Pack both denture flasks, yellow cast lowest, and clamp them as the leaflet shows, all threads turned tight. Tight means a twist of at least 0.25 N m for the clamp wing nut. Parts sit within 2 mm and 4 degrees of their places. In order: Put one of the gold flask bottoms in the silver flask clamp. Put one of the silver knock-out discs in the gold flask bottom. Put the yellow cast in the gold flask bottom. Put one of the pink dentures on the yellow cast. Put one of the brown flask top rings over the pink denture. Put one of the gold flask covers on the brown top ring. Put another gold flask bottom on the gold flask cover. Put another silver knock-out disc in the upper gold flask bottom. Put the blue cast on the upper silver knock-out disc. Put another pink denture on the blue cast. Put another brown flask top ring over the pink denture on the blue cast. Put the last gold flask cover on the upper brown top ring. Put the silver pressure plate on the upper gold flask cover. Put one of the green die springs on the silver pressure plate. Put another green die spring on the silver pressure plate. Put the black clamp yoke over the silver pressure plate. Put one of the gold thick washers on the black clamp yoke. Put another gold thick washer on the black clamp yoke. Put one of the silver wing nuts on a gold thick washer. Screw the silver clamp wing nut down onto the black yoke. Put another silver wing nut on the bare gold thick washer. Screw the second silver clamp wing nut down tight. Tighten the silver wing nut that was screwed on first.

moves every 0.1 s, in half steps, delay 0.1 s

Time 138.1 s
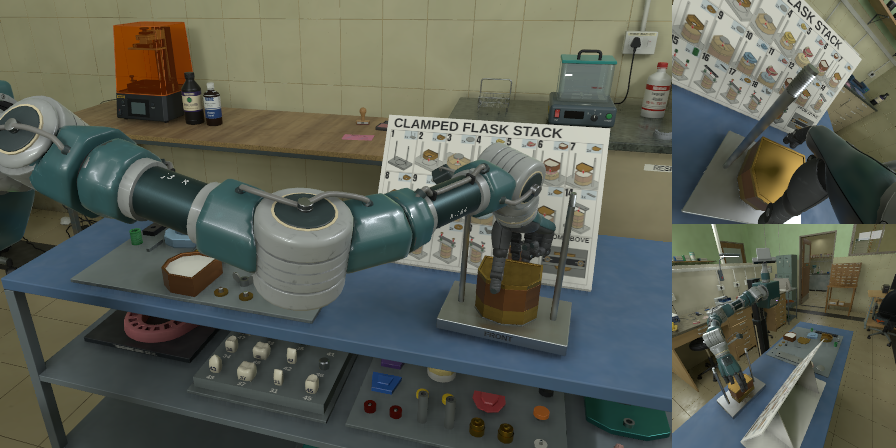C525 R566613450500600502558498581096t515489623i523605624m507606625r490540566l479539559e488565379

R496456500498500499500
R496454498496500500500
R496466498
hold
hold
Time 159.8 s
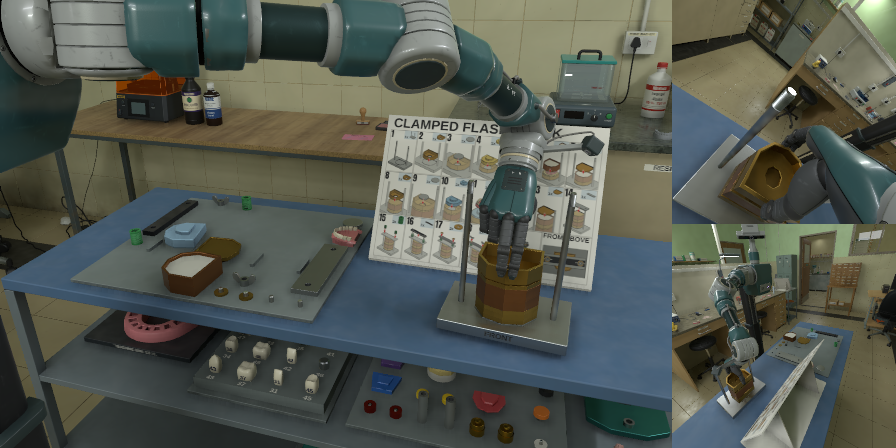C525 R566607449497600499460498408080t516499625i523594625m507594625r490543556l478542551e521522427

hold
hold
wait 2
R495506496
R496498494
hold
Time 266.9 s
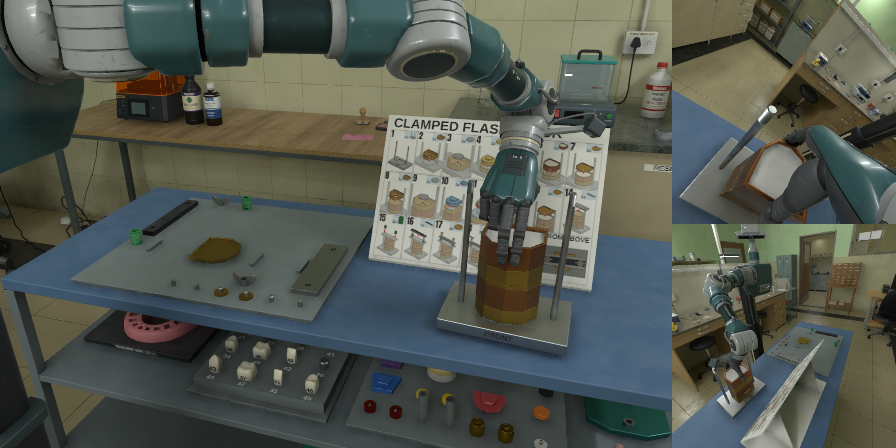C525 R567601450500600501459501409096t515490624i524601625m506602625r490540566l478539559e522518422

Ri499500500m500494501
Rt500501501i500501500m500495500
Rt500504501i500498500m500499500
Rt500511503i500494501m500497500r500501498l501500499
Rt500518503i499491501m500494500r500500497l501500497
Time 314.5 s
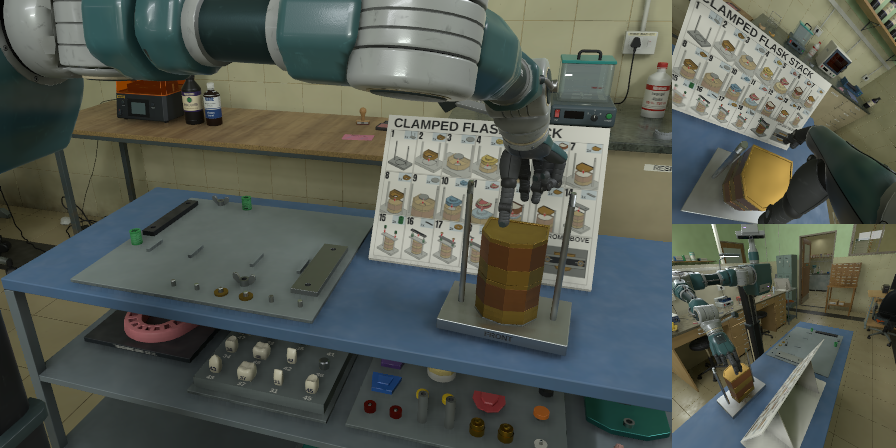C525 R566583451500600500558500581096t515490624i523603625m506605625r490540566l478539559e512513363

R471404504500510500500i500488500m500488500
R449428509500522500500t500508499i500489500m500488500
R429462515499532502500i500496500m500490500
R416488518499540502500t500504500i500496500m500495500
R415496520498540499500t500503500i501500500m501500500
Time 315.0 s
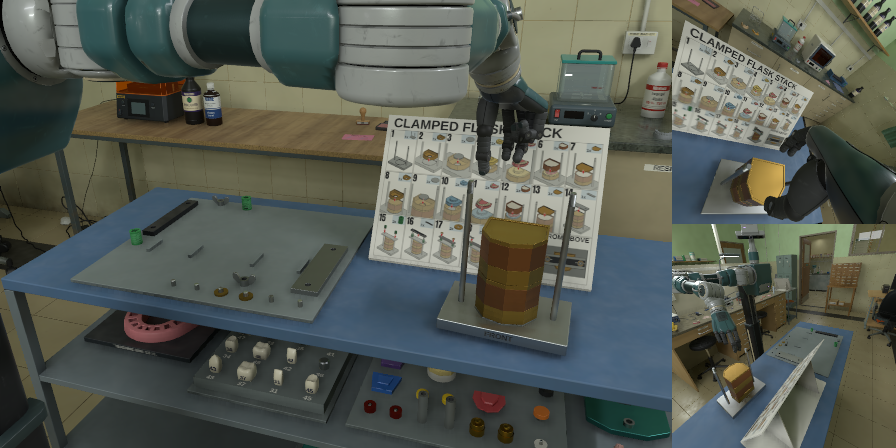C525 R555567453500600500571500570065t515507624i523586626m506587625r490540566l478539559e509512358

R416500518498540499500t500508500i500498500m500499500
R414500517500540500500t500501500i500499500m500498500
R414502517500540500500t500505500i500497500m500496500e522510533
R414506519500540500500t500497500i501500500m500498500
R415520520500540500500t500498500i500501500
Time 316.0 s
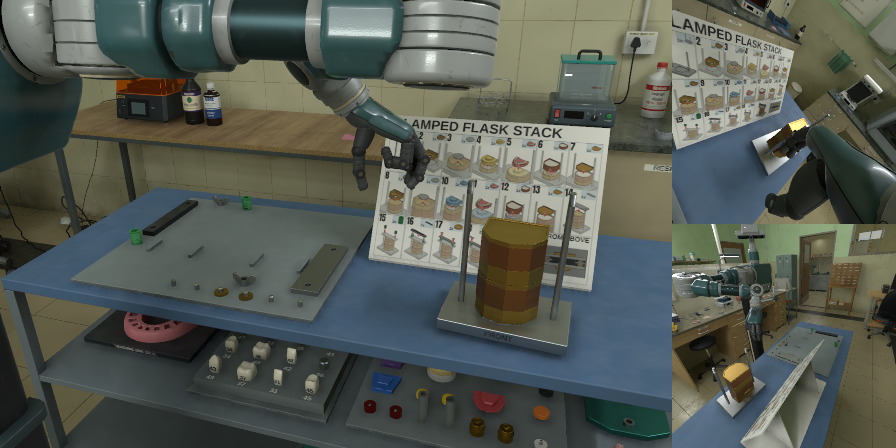C525 R515580461501600500599499511060t515510624i524584626m506584625r490540566l478539559e521515381

R435592511500530500500
R435594511500530500500
R435594511500530500500e496552602
R435594511500530500500e488554600
R437592512500528500500e481558591
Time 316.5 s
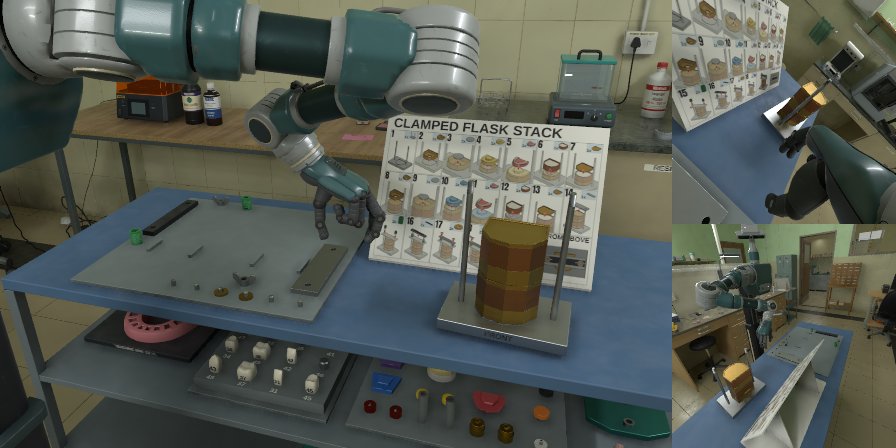C525 R500604465500600499599500485060t515510624i524584626m506584625r490540566l478539559e523525408

R443592508502526501500e473562576
R460580505502518501500
R479564501502510501500
R492538498
hold
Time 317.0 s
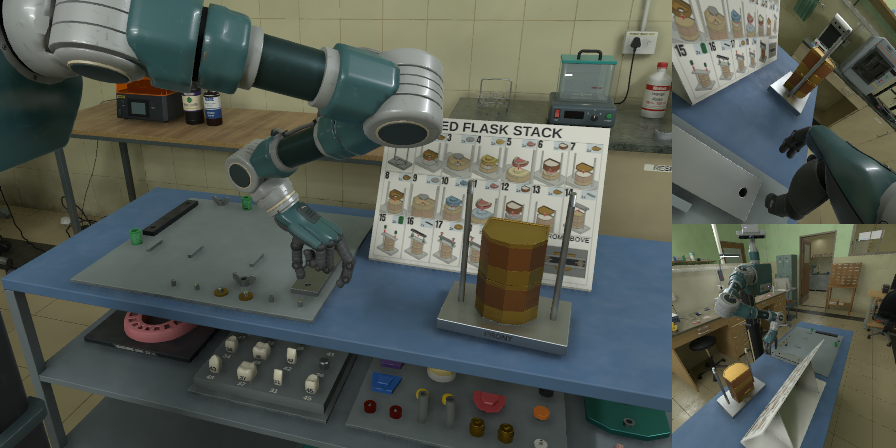C525 R490624467500600500595500469060t515510624i524584626m506584625r490540566l478539559e518539425

hold
hold
hold
R498514499
R500528500502500501500
R498534499
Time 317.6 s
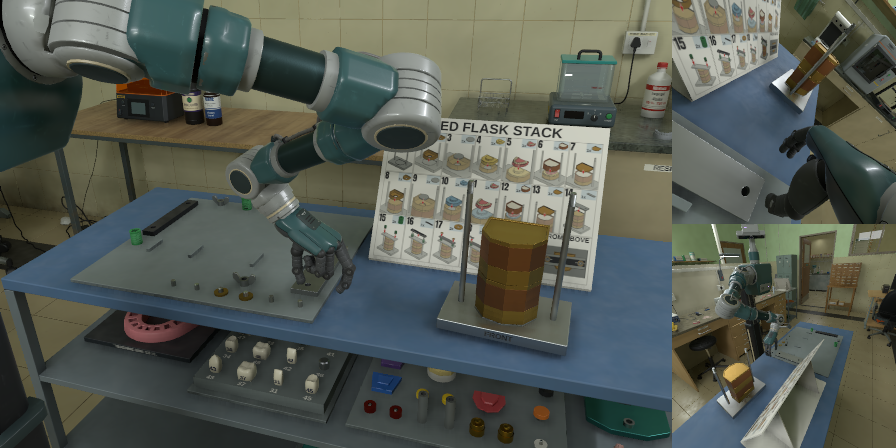C525 R490627467499600500595501469060t515510624i524584626m506584625r490540566l478539559e518540425

R498526499
R496518498
R498512499
R498508499
hold
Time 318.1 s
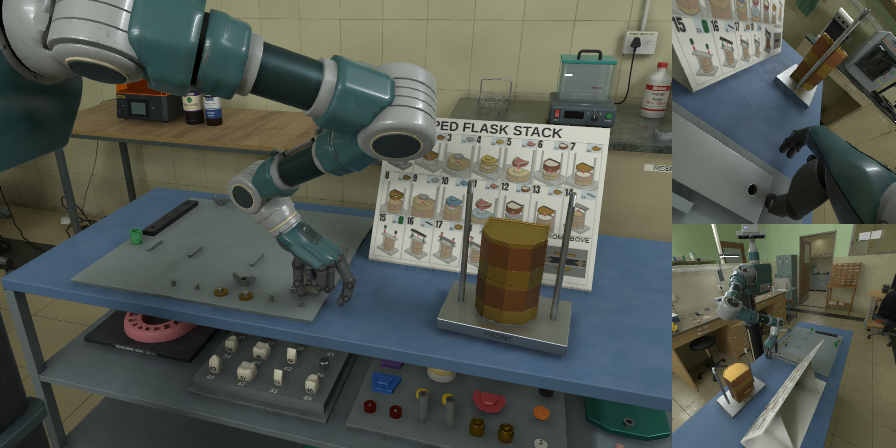C525 R490632467499600501595501469060t515510624i524584626m506584625r490540566l478539559e516543426

R498500504
R500498509
R500498513
R502498514t502499500
R502498514
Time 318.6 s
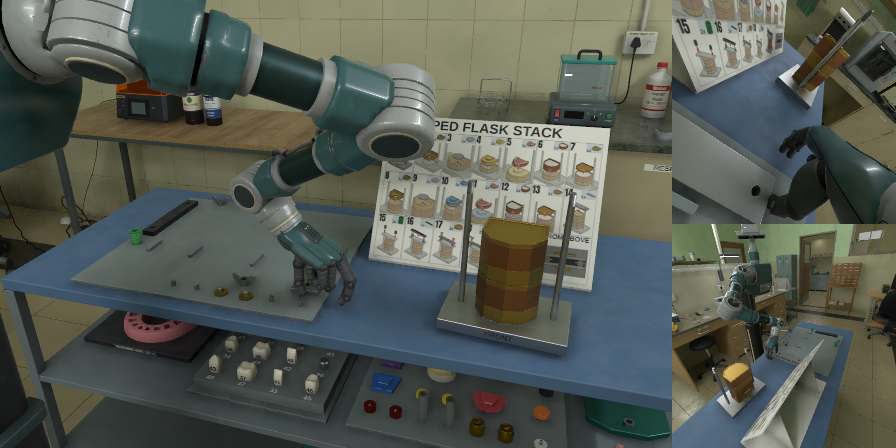C525 R490633468499600501595502469059t512510624i524584626m506584625r490540566l478539559e516543427

R504498515t505499501e499494511
R502500514500502500500
R503500512t505500501
R501500512t505501500
R502500514
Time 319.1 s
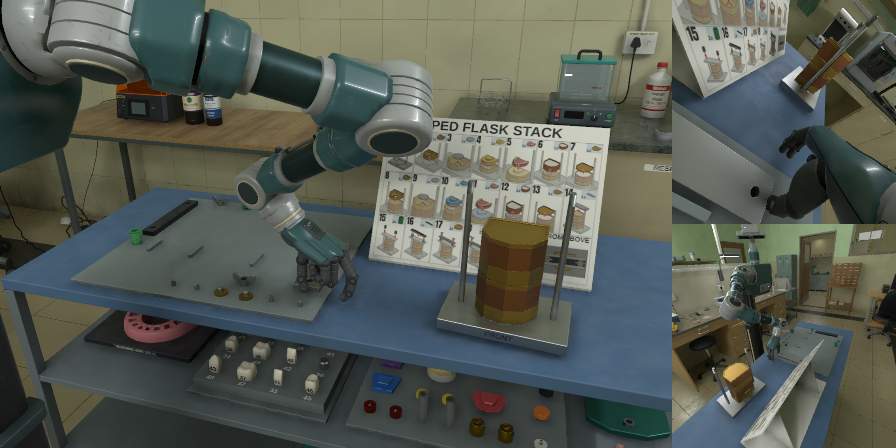C525 R491633471498600501595502469061t513508625i524584626m506584625r490540566l478539559e516543429

R501500516
R502500514t504501500
R503498512
R504498511
R501500512
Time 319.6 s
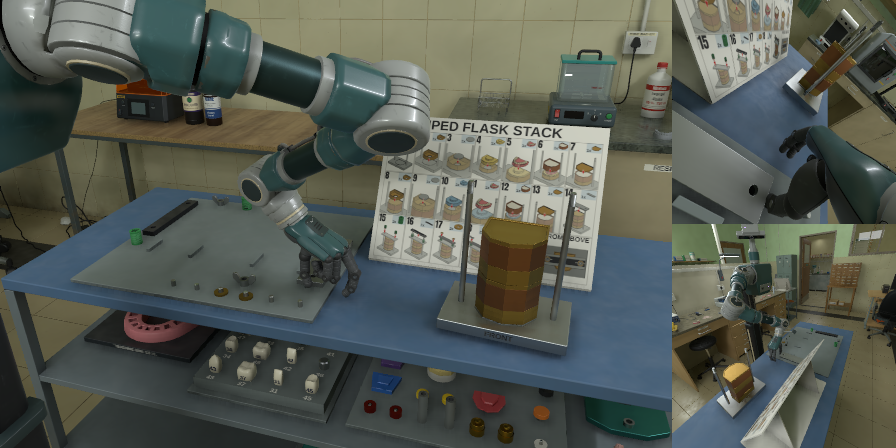C525 R493633475499600501595502469060t516509624i524584626m506584625r490540566l478539559e515543430

R501500512
hold
R498496504
R497484501
R496472503
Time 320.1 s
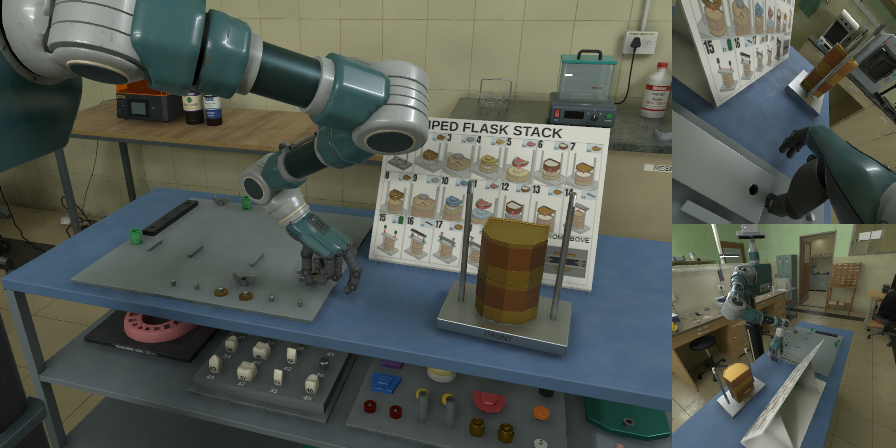C525 R493632477499600501595502469060t516510624i524584626m506584625r490540566l478539559e515543431

R498466519499500497500
R497472539t501500500
R493484561t497500500e484498543
R494496573e477500553
R494502579
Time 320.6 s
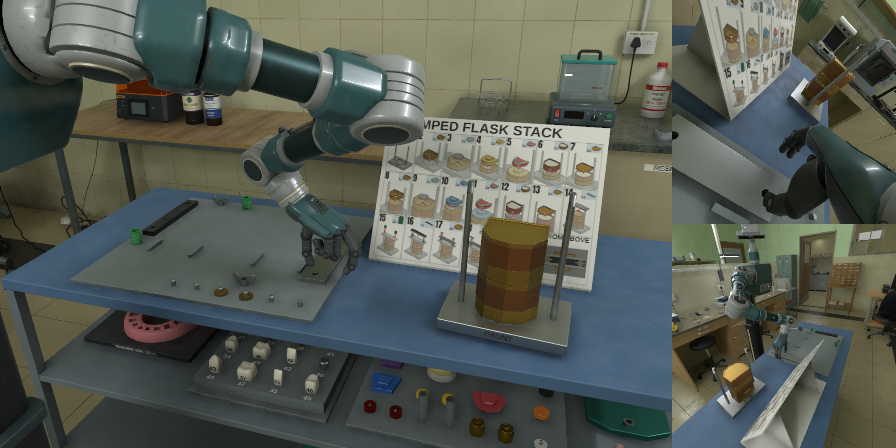C525 R493626486500600500595500469060t517510625i524584626m506584625r490540566l478539559e514542435

R495502577
R493500565
R496500551
R497500530
hold
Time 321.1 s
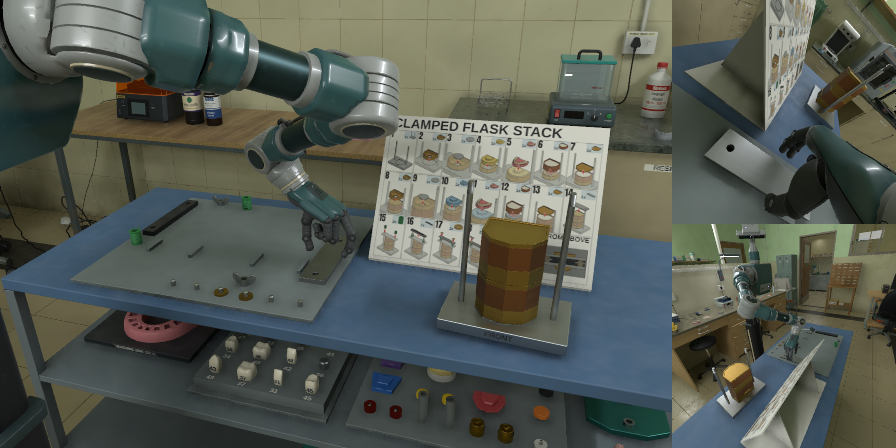C525 R492627503500600500595500468060t515509624i524584626m506584625r490540566l478539559e507543447

hold
hold
hold
R496500498500498500500
R497500496
hold
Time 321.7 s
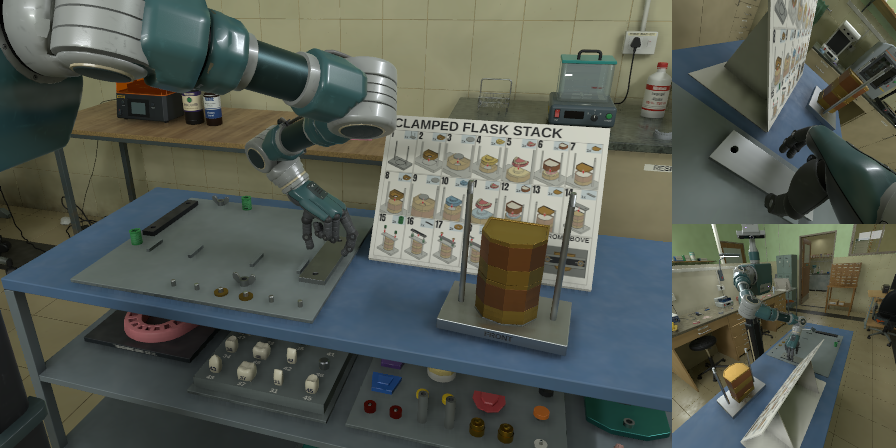C525 R492627503500600500595500469060t515509624i524584626m506584625r490540566l478539559e506543448

hold
hold
R499498502t500497500i500502500m500503500
R500498504502502501500
Ri500502500
hold
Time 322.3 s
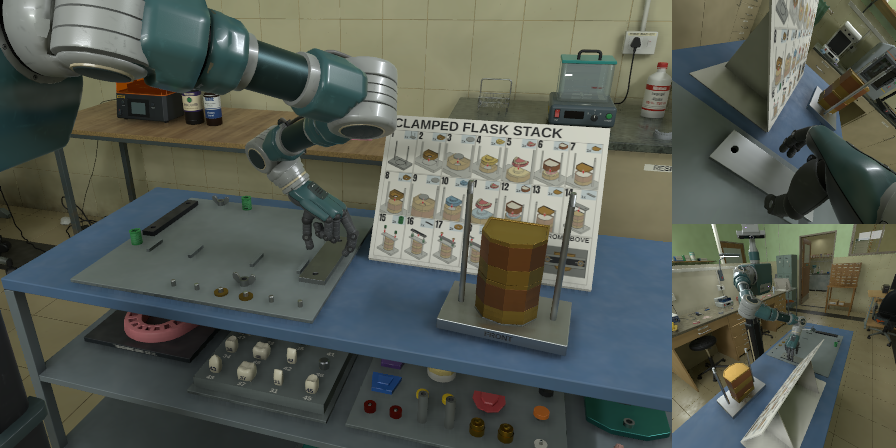C525 R493627504499600500595501469063t515508625i524586626m506586625r490540566l478539559e507543448

hold
R496512498501500498500
R496524500
R496530498
R498526499
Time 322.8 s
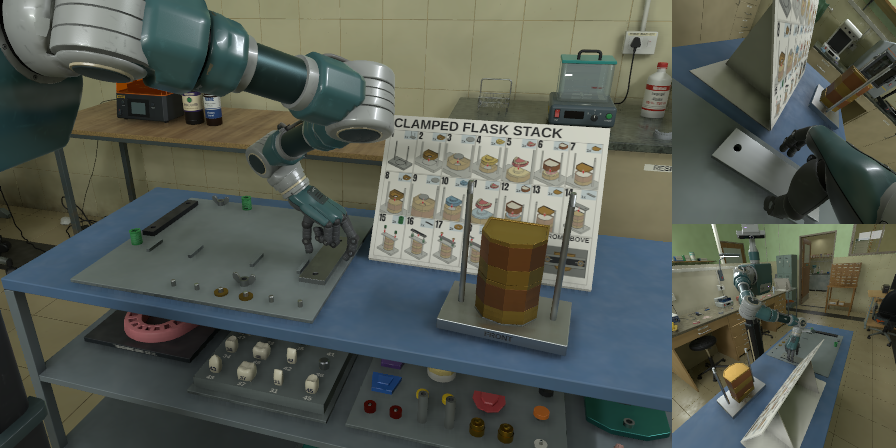C525 R492630504500600501595501468065t515507625i524586626m506587625r490540566l478539559e506545449

R498516499e496504505
Re497498505
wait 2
R496504498
R496502498
hold
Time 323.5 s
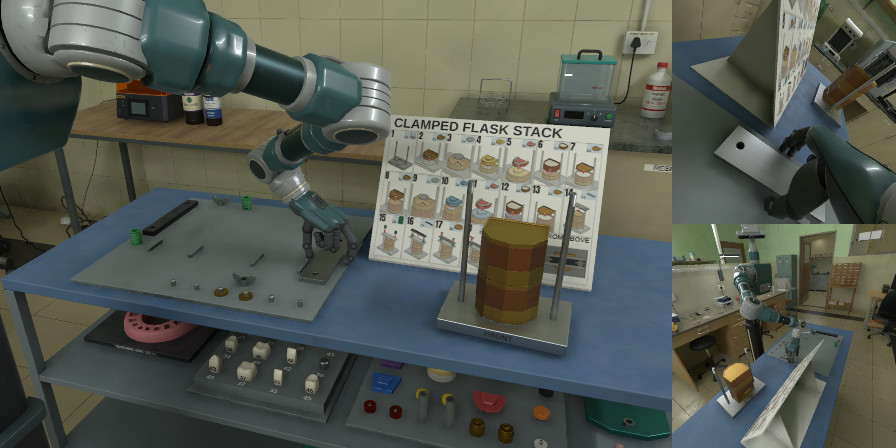C525 R493633504500600501595501468065t515507624i524586626m506587625r490540566l478539559e505546449

hold
Rt500505500i500496500m500495501
Rm500495500
Ri500496500
R496502498t500505500i500495500m500495500
Ri500495500m500495500
Rm500495500
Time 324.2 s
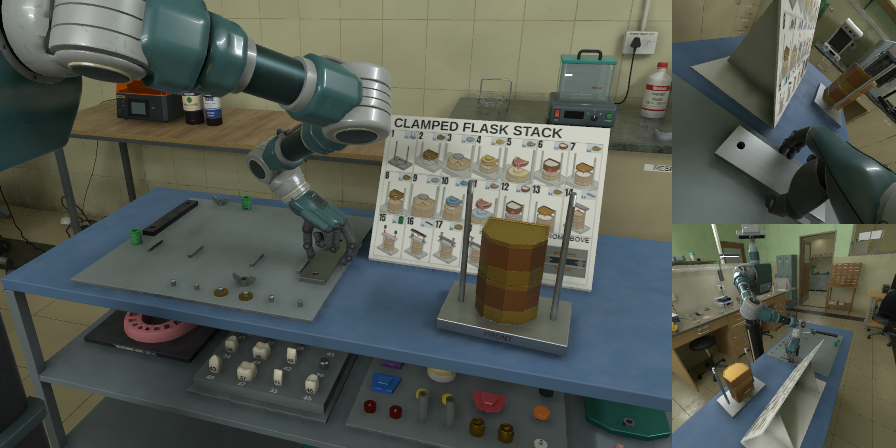C525 R492633504500600501595501469057t515510624i524582626m506582625r490540566l478539559e505546449

Rt500504500i500495500m500495500
Rt500504500i500495500m500495500
Rt500505500i500495500m500501500
Rt501500500i500499500m501500500
Rt501511499i499495499m500495499r500500499l501501499
Rt502522496i499489498m500489497r500500497l501501498
Rt502530494i498485497m499485496l501501497
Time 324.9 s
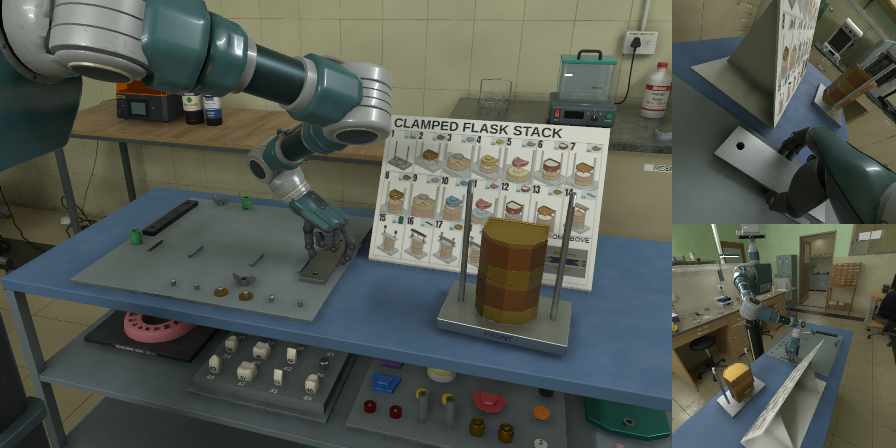C525 R493633504500600501595501469049t515514624i524577626m506578625r490540565l479539559e505546449

Rr500500497
Rt502529493i499484497m500485496r500500497l501500498
Rm500485496l500500498
R497500496r500500497l500500498
hold
Ri498484497r500501497l500501498
R496498498
hold
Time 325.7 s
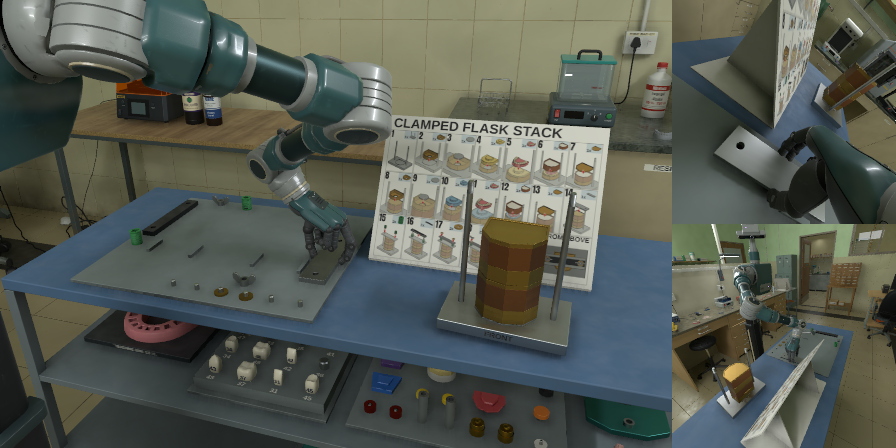C525 R493633504500600501595501469046t515515624i524577625m507577625r490541559l478540553e505546449

Rr500501498l500501498
R496496498
R496494498
R496490498r500501499
R498486499
R498486499
R498488499
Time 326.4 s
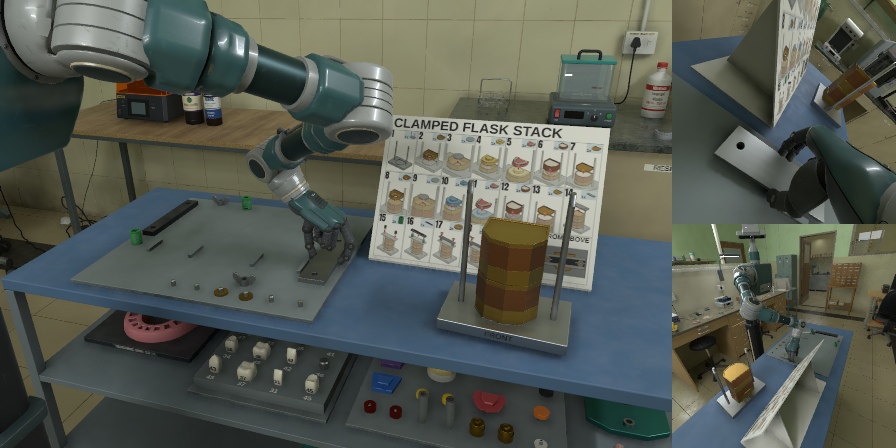C525 R492632504499600501595501469046t515515624i524576625m507577625r490542556l478541551e505545449

hold
hold
hold
R497472496
R494446488500496500500
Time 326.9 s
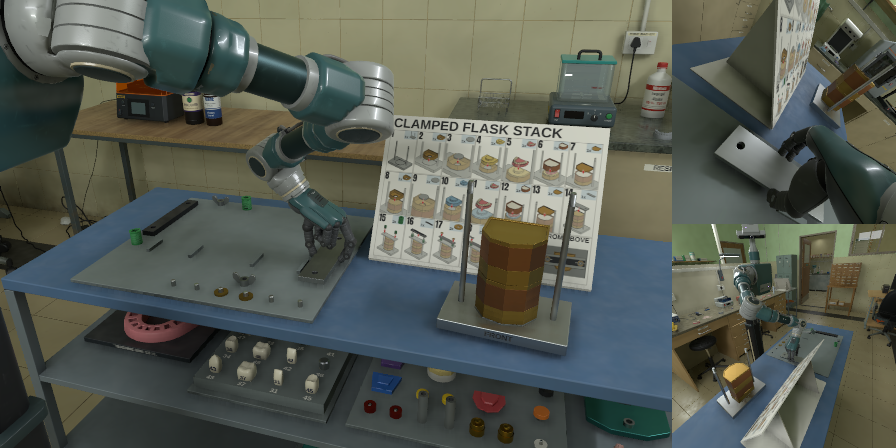C525 R492631504500600501595501469046t515515624i524576625m507577625r490542556l478541551e505545449

R493420477500492500500
R496406463498486499500e538452467
R512400455498480499500e545442453
R531402453498474499500e550436433
R546406453498472499500e548438417
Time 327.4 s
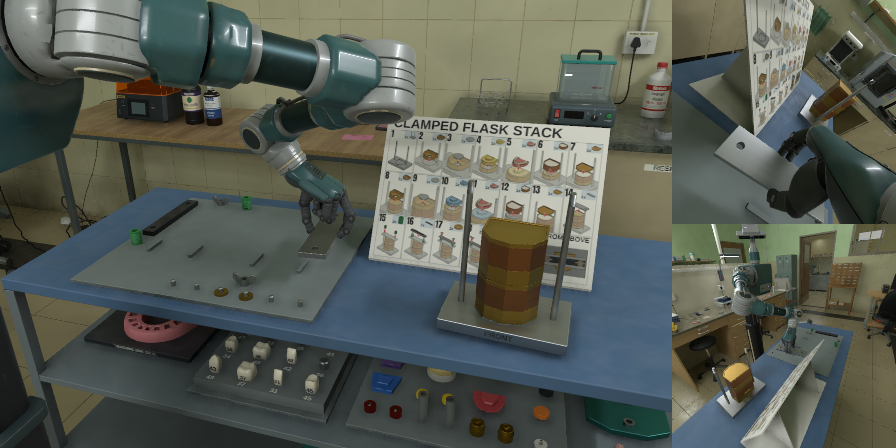C525 R493613498500600501597500477046t515515624i524576625m506576625r490542556l478541551e513536442

R554408457500472500500e541442409
R554410457500470500500e534448399
R555410458500470500500e526452393
R554410455498470499500e519454390
R556410456500470500500
